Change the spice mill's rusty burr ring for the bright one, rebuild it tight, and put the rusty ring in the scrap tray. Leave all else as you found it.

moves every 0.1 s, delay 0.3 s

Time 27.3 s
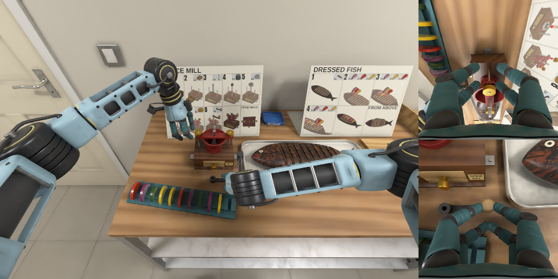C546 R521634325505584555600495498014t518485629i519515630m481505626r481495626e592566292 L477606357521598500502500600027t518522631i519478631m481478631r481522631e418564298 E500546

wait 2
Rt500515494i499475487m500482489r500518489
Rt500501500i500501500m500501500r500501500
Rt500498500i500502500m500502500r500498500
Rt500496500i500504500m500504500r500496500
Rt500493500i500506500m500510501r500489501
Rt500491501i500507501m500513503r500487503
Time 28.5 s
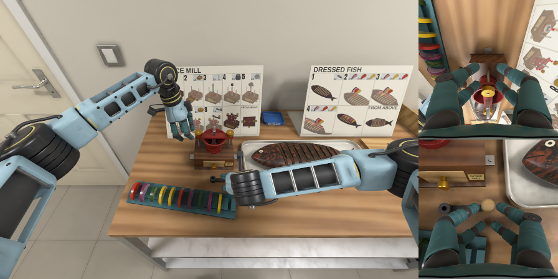C546 R521634325505584555600495498029t518477630i519522630m481514628r481486628e592566292 L477606357521598500500500600027t518522631i519478631m481478631r481522631e418564298 E500546

hold
hold
Rr500499500
hold
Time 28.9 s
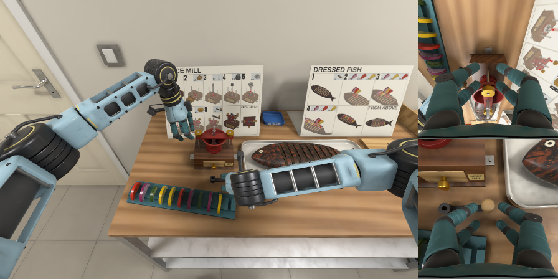C546 R521634325505584555600495498032t518476630i519524631m481524631r481476631e592566292 L477606357521598500500500600027t518522631i519478631m481478631r481522631e418564298 E500546

R500495500496500500500e501493501
R501485500489500500500e502485501
R503473504483496500500
R506462508481490499500
R512450515484479497500
R520439522488467494500
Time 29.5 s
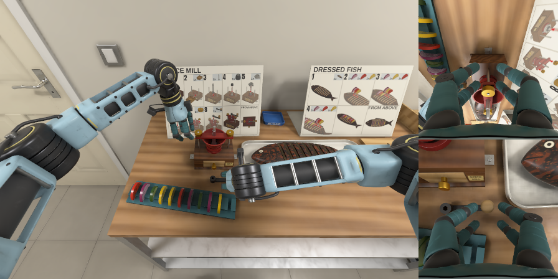C546 R522631325505587548600495498032t518476630i519524631m481524631r481476631e592564292 L477606357521598500500500600027t518522631i519478631m481478631r481522631e418564298 E500546

R525433529492457493500
R525432533493451492500
R518442535492450492500
R506458536491452492500
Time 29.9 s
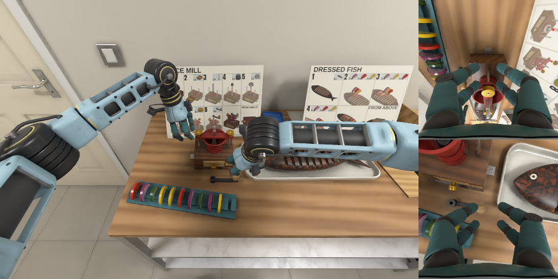C546 R526614331499595532596492526032t518476630i519524631m481524631r481476631e598554289 L477606357521598500500500600027t518522631i519478631m481478631r481522631e418564298 E500546

R491478538489454491500
R479495539487456491500
R473506536488460491500
R472511530490467492500
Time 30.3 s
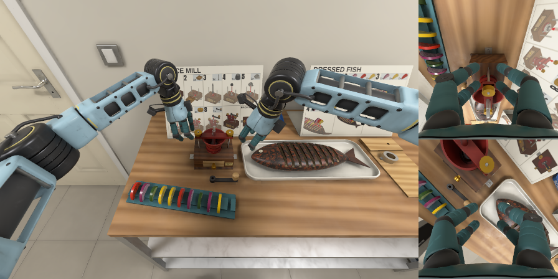C546 R531595345493598517559490580032t518476630i519524631m481524631r481476631e596546290 L477606357521598500500500600027t518522631i519478631m481478631r481522631e418564298 E500546

R479510519493477494500
R488506509
R496503502500495498500
hold
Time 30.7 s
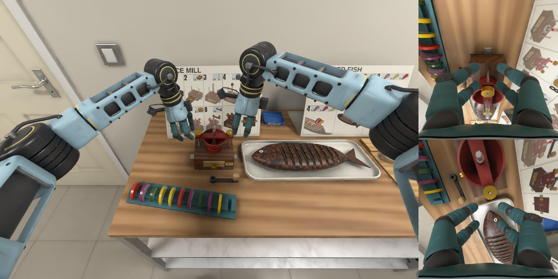C546 R523598355498600500521500598032t518476630i519524631m481524631r481476631e576547299 L477606357521598500500500600027t518522631i519478631m481478631r481522631e418564298 E500546

hold
hold
R500500499500500500500
hold
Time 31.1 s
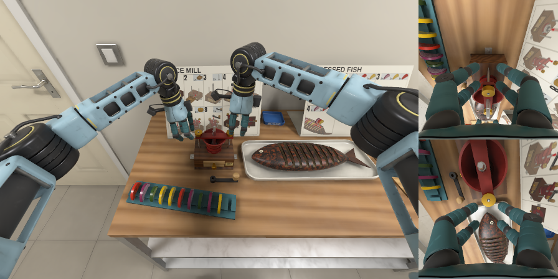C546 R521598356500600500517500599032t518476630i519524631m481524631r481476631e573547300 L477606357521598500500500600027t518522631i519478631m481478631r481522631e418564298 E500546

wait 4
R501500499
hold
hold
hold
R499501498500509500500
R498502496500519500500
R497504495500528500500
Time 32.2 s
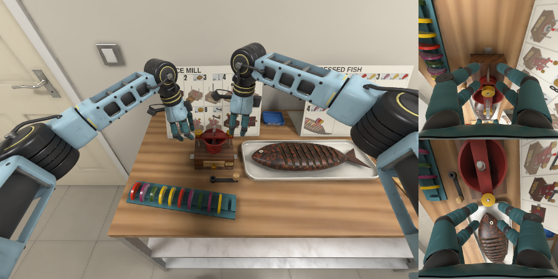C546 R522599356500600500517500599032t518476630i519524631m481524631r481476631e573548300 L477606357521598500500500600027t518522631i519478631m481478631r481522631e418564298 E500546

R496504494500533500500
R496505494500535500500
R496506494500534500500
R497509495501526500500
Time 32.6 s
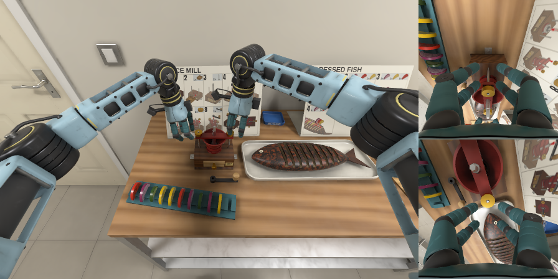C546 R521600356500600500534500594032t518476630i519524631m481524631r481476631e573548300 L477606357521598500500500600027t518522631i519478631m481478631r481522631e418564298 E500546

R498512496501517500500
R499510497
hold
hold
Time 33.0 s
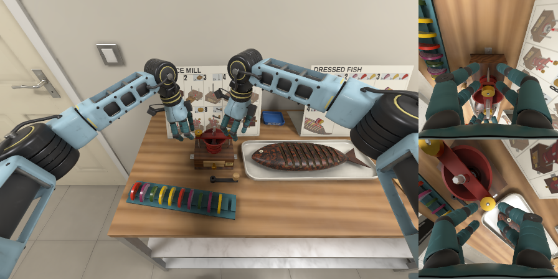C546 R520602354500600500568500574032t518476630i519524631m481524631r481476631e574549300 L477606357521598500500500600027t518522631i519478631m481478631r481522631e418564298 E500546

hold
hold
Rt500504501i500495500m500495500r500505500
hold
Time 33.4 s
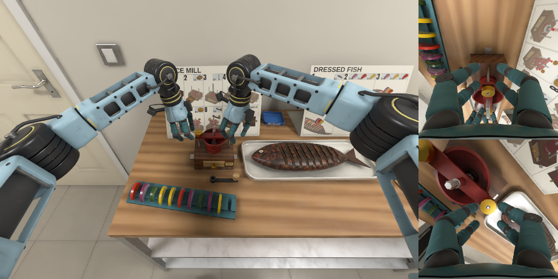C546 R519605354500600500573500569032t518476630i519524631m481524631r481476631e574550300 L477606357521598500500500600027t518522631i519478631m481478631r481522631e418564298 E500546

R500499499500499500500t500504500i500495500m500495500r500505500
Rt500505500i500499500m500495500r500505500
Rt500501500m500495500r500505500
R500500499500499500500m500495500r500505500
R501500499m500495500r500505500
R501500499500499500500m500495500r500505500
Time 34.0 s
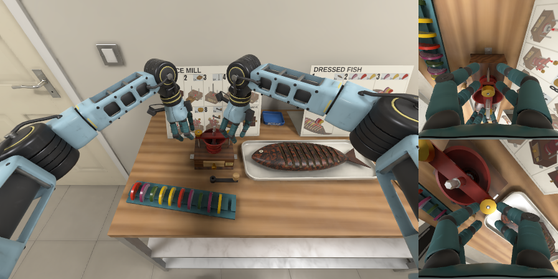C546 R519605354500600500572500569025t518479631i519521632m481519631r481481631e574550300 L477606357521598500500500600027t518522631i519478631m481478631r481522631e418564298 E500546

Rm500495500r500505500
R500499499500499500500m500495500r500505500
Rm500495500r500505500
R500499499500499500500m500495500r500505500
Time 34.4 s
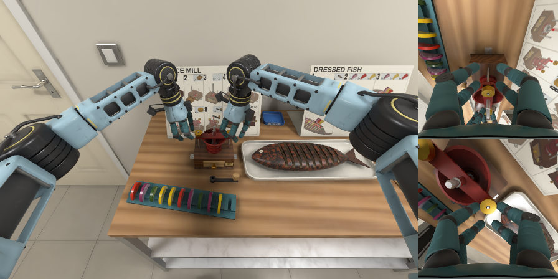C546 R519605354500600500571500570026t518479632i519521631m481512631r481487631e574550300 L477606357521598500500500600027t518522631i519478631m481478631r481522631e418564298 E500546

Rt501502500m500497500r500503500
R501500499500499500500t501516494i500476491m500480489r500520489
Rt500530484i500458474m500464470r500537470
R501500499500499500500t500538475i500449458m500456453r500544453
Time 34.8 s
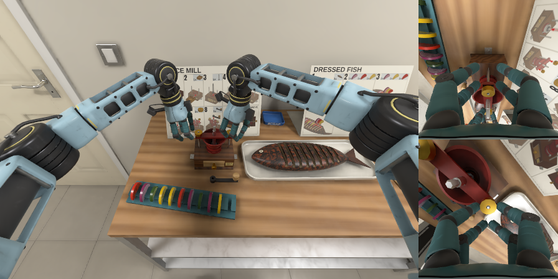C546 R519605354500600500571500571026t518479632i519521631m481508631r481492631e574550300 L477606357521598500500500600027t518522631i519478631m481478631r481522631e418564298 E500546

Rt500536476m500457455r500543454
hold
Rt500535477i500450457
R499499501500499501500t500534478i500451458
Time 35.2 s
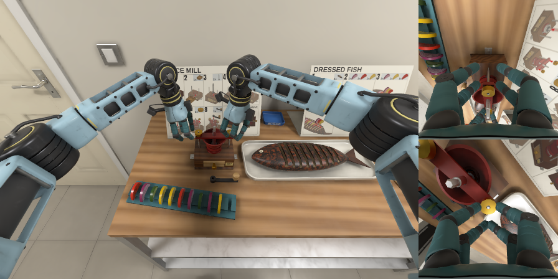C546 R519605354500600500570500572021t518482630i519519631m481504630r481495630e574550300 L477606357521598500500500600027t518522631i519478631m481478631r481522631e418564298 E500546

hold
R498498502501498500500
R499498502501493500500
R499498503501487500500 L499500499
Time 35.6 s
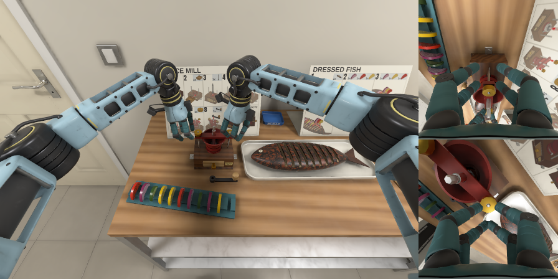C546 R520605354500600500569500572018t518484629i519518631m481504630r481495630e574550300 L477606358521598500500500600027t518522631i519478631m481478631r481522631e418564298 E500546

R500499504500483501500
R499499504500481501500
R499498505500480501500
R498498505501479500500
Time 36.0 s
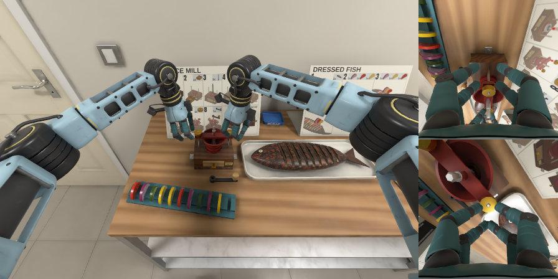C546 R520605354501600500564500577018t518484629i519518630m481504630r481495630e574550300 L477606358521598500500500600027t518522631i519478631m481478631r481522631e418564298 E500546

R497498505501479500500
R497498504501479500500
R497498504501479501500
R496498504500480501500
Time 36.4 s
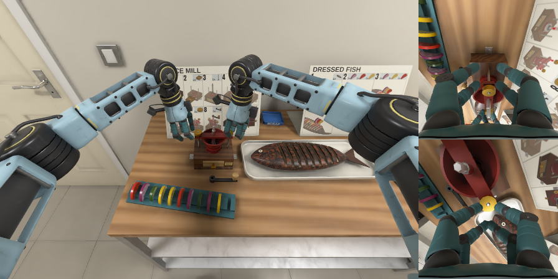C546 R521605355500600500542500591017t519484629i519517630m481504630r481495630e573550300 L477606358521598500500500600027t518522631i519478631m481478631r481522631e418564298 E500546

R496498504500480501500
R495498503500481500500
R495498502501486500500
hold
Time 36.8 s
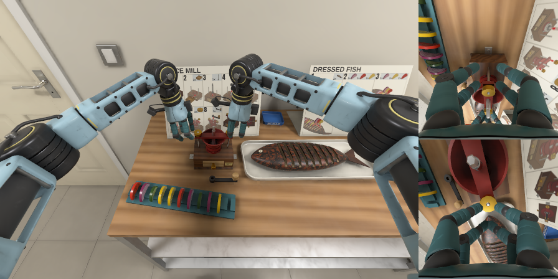C546 R521605356500600500523500597016t518484629i519517630m481504630r481495630e573551300 L477606357521598500500500600027t518522631i519478631m481478631r481522631e418564298 E500546

hold
hold
Rt501533480
hold
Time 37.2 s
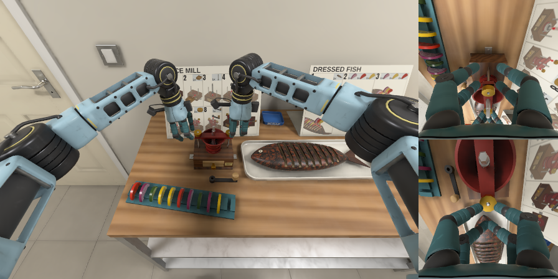C546 R521605357500600500505500600016t518484629i519516630m481504630r481495630e572551300 L477606357521598500500500600027t518522631i519478631m481478631r481522631e417564298 E500546

Rt500518492i500471484m500473481r500527481
Rt499500500i500501500m500499500r500499500
Rt500498500i500502500m500502500r500498500
Rt500497500i500504500m500504500r500497500
Rt501495500i500505500m500511500r500490500
Rt501493501i500505500m500514500r500487500
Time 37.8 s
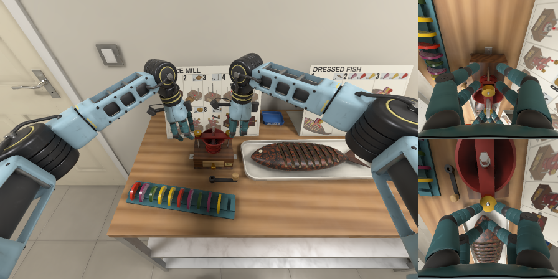C546 R521605357500600500505500600020t517482630i519518630m481505630r481493631e572551300 L477606357521598500500500600027t518522631i519478631m481478631r481522631e417564298 E500546

Rt501493501r500488500
Rt501498501i500499500r500493500
Rt500504500m500504500
Rt500505500
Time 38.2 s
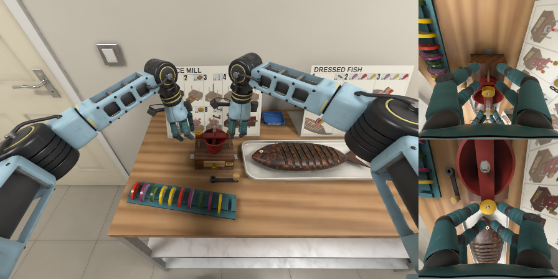C546 R521605357500600500505500600030t518477630i519523631m481514630r481486631e573551300 L477606357521598500500500600027t518522631i519478631m481478631r481522631e418564298 E500546

R502496499500501500500r500499500
R506489499500504500500m500501501
R510485499499517501500e504491498
R512486499498536502500
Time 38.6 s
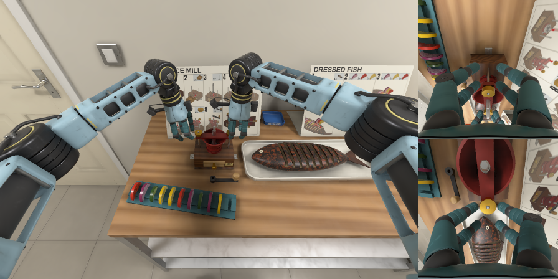C546 R521605357500600500505500600029t518478631i519523631m481522630r481479631e573551300 L477606357521598500500500600027t518522631i519478631m481478631r481522631e418564298 E500546

R513489499497554503500
R513490499497564504500
R512491499496568504500
R512491499496570504500
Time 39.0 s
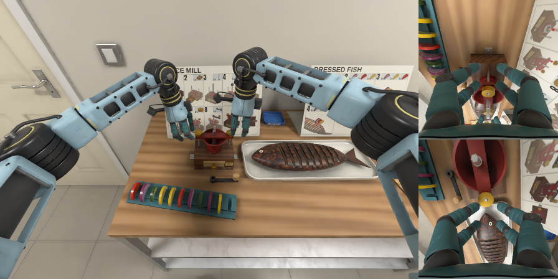C546 R524600357498600499531501595028t518478631i519522631m481522631r481478631e575548299 L477606357521598500500500600027t518522631i519478631m481478631r481522631e418564298 E500546

R510493499496570504500
R508496499495570503500
R505501499493570503500
R501506498491569503500e502499499
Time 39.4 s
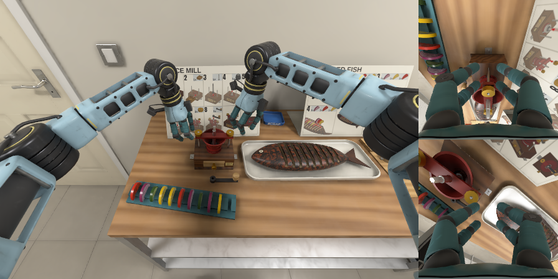C546 R528597358492600498590508543028t518478631i519522631m481522631r481478631e580547297 L477606357521598500500500600027t518522631i519478631m481478631r481522631e418564298 E500546

R498510498490569503500
R496511499489569503500
R496511499489569504500
R496512498489569504500
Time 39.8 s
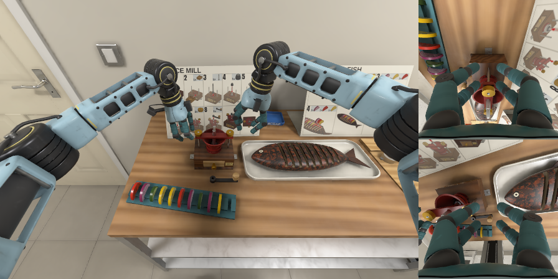C546 R529598358487599498591511461028t518478631i519522631m481522631r481478631e582547297 L477606357521598500500500600027t518522631i519478631m481478631r481522631e418564298 E500546

R496512498491560503500
R496513498493544502500
R496511498495527502500
R497507499498513501500
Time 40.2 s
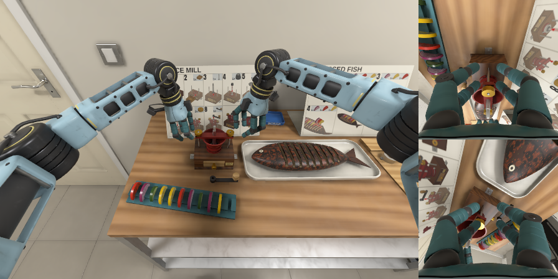C546 R528602358482598498542506409028t518478631i519522631m481522631r481478631e583548296 L477606357521598500500500600027t518522631i519478631m481478631r481522631e418564298 E500546

hold
R500500499
hold
hold
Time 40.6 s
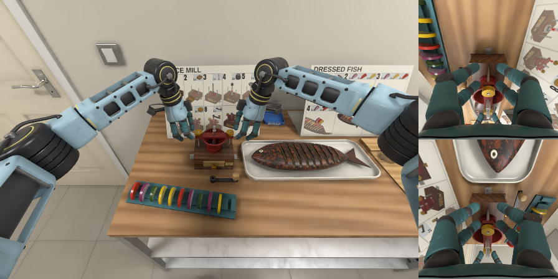C546 R527606357479598499502500400028t518478631i519522631m481522631r481478631e584549296 L477606357521598500500500600027t518522631i519478631m481478631r481522631e418564298 E500546

R501499499 L498499506
R502499499 L500498513
L518494510
R502500499 L539491502
L553488495
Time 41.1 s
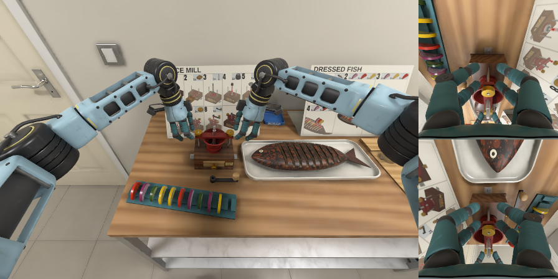C546 R527606358479598500501500400028t518478631i519522631m481522631r481478631e584549296 L477606358521598500500500600027t518522631i519478631m481478631r481522631e418564298 E500546

R502500498 L557487492m500507499
R503500492 L539492486m500507499
R499499486 L517496482m500503500
R480495488 L486502484m500501500
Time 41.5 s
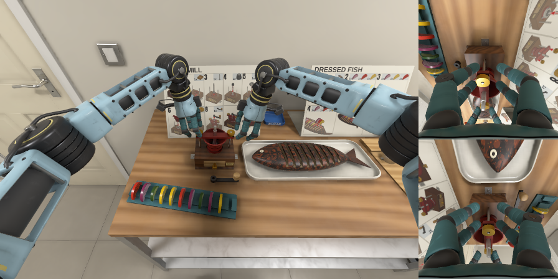C546 R527606358480598500501500400028t518478631i519522631m481522631r481478631e585549296 L489603360521598500500500600028t518522631i519477631m481474631r481522631e432561301 E500546

R459490494 L463506489
R445488501 L445510496
R441488504 L437514500t501496499
R458491509r500506500 L453509510t501496499
